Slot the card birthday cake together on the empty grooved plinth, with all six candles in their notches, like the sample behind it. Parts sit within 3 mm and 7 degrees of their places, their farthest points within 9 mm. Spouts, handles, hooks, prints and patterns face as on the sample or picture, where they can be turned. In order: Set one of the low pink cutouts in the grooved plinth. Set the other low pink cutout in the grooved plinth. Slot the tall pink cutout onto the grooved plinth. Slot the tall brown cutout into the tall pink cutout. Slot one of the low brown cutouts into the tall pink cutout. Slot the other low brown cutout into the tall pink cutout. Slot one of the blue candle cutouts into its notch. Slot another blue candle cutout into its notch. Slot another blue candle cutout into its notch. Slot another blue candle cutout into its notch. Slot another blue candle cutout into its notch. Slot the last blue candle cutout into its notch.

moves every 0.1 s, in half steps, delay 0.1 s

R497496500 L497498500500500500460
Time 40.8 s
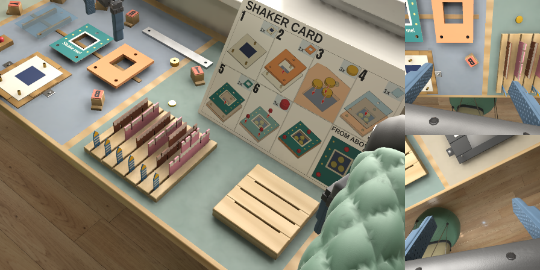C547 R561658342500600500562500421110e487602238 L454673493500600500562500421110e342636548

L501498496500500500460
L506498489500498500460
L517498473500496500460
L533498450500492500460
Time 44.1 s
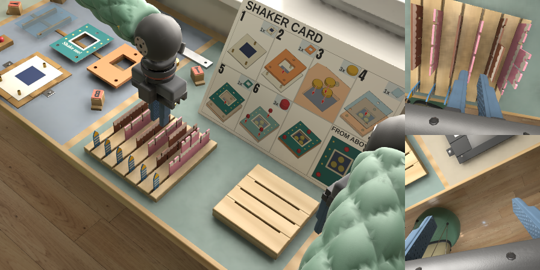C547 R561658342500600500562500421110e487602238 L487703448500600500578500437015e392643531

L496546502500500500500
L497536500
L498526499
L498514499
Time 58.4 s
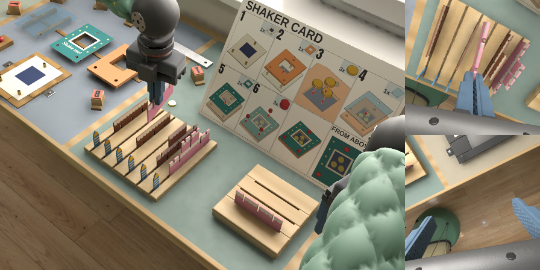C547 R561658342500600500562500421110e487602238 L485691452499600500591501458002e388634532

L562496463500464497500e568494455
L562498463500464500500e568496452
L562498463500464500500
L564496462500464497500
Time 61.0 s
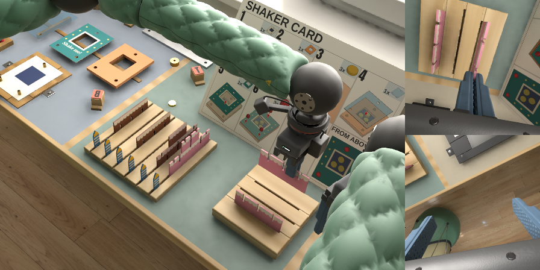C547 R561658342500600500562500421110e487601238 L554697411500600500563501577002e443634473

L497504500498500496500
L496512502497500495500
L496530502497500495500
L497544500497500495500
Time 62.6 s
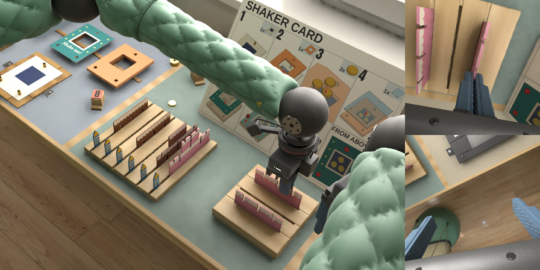C547 R560658342500600500562500421110e487601238 L554713412502600498563500577002e443642477

L498506499
L497504500
L497504500
hold
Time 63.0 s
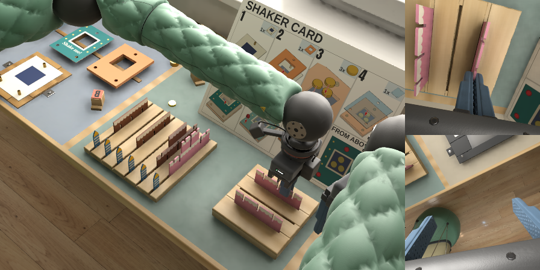C547 R560658342500600500562500421110e487601238 L554713412500600500563500577002e444642474

hold
L497500500500500500513
L497498500
hold
L497496500
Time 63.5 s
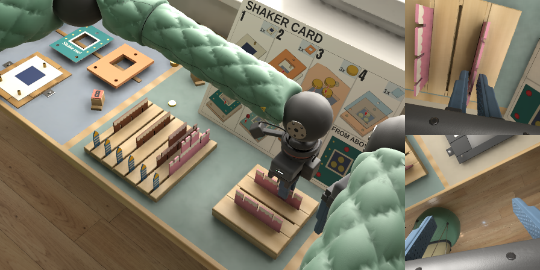C547 R561658342500600500562500421110e487601238 L554714411499600500563500577015e444642474

hold
hold
hold
hold
L497490500
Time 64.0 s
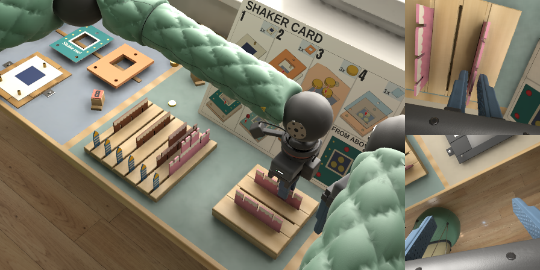C547 R560658342500600500562500421110e487601238 L554713411500600500563500577015e444642474

L497480500
L494458501
L493440502500504500500
L484440507500514500500
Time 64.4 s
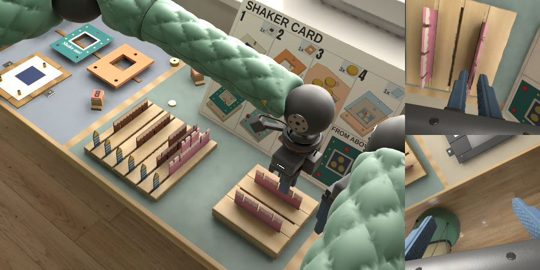C547 R561658342500600500562500421110e487601238 L554708412499600500564500577015e444640474

L471452513500522500500
L461472520500528500500
L456488519500534500500
L455494520500538500500
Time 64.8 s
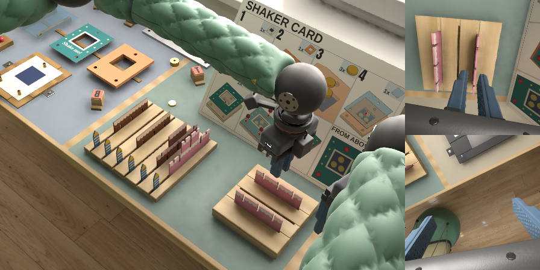C547 R560658342500600500562500421110e487601238 L547700415500600501577500564015e440635480

L455496520500536500500
L452496520500536500500
L452498520500536500500
L454498522499538502500
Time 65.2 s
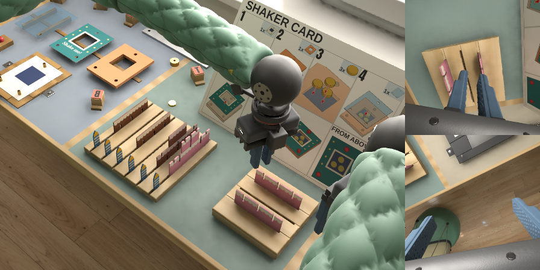C547 R561658342500600500562500421110e487602238 L538699419500600501592499540015e434634490

L455498520499536502500e484508526
L455496520500536500500e480504528
L455496520500536500500
L454496522500536500500
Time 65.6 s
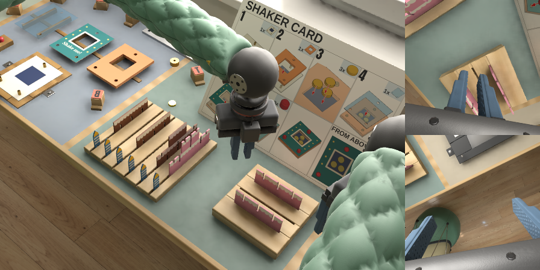C547 R561658342500600500562500421110e487602238 L528699424500600501599500513015e428634498

L454496522500536500500
L455496520500536500500
L456498519499536502500
L455498520499536502500
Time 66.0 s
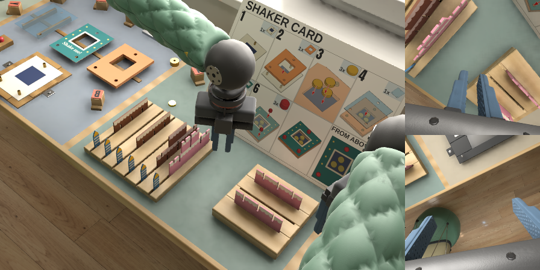C547 R560658342500600500562500421110e487602238 L519699428501600500599499485015e421635506

L454498519500536500500
L452498520500538500500
L455498520500536500500
L459500518500532500500
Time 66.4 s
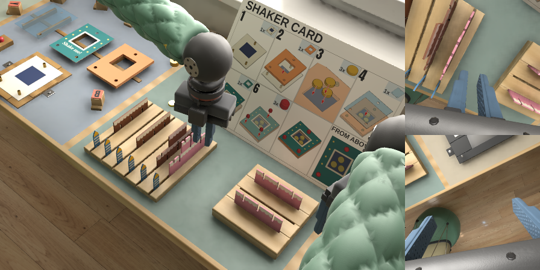C547 R560658342500600500562500421110e487602238 L509700433501600500591499458015e414636514

L462500518502530501500
L469500513502524501500e488506511
L480498509499516502500e491502508
L486498504499510502500e499504502
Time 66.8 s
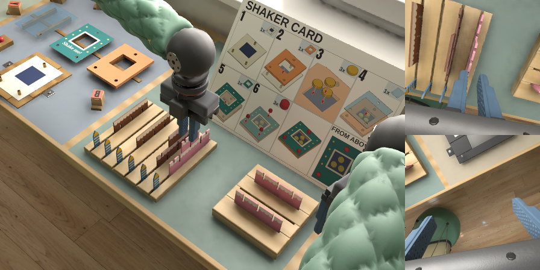C547 R561658342500600500562500421110e487602238 L503700436500600501581500441015e408637519

Le504508498
hold
hold
L497496500
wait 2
L497508500
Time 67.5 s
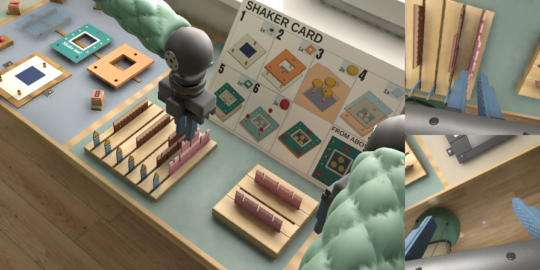C547 R561658342500600500562500421110e487602238 L501700437500600500578500438015e407637520

L496518502
L496526502
L497528500
L497520500
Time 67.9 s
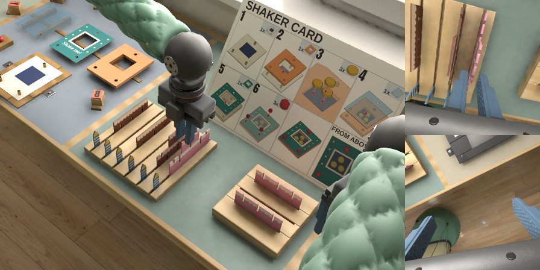C547 R561658342500600500562500421110e487602238 L501703437500600500578500438015e407639520

L497508500
hold
L497498500
L497498500501500498485
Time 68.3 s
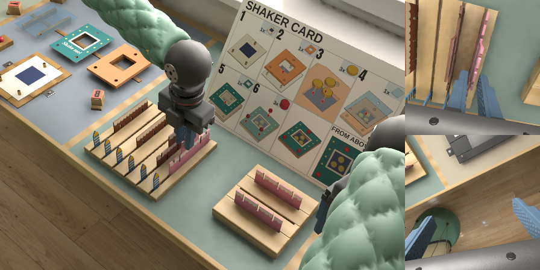C547 R561658342500600500562500421110e487602238 L501707437500600500578500438015e407641521

hold
hold
hold
hold
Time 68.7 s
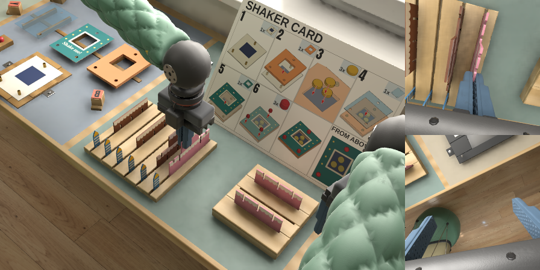C547 R561658342500600500562500421110e487602238 L501708437500600501578500438003e407641521

hold
L497490500
L497480500
L497458500
L497438500
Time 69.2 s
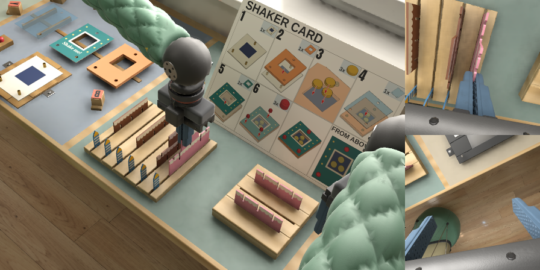C547 R561658342500600500562500421110e487602238 L501705437500600501578500438003e407640521

L498424499
L498422499
L501428498500498500500
L505444497500494500500e509474486
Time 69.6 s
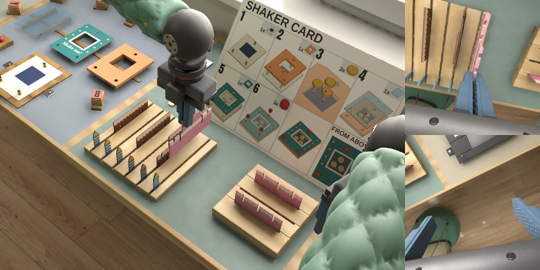C547 R560658342500600500562500421110e487602238 L501689436500600501579500438003e406633520

L514464489498484499500
L525484482500474500500
L532496477500468500500
L534498474500466500500
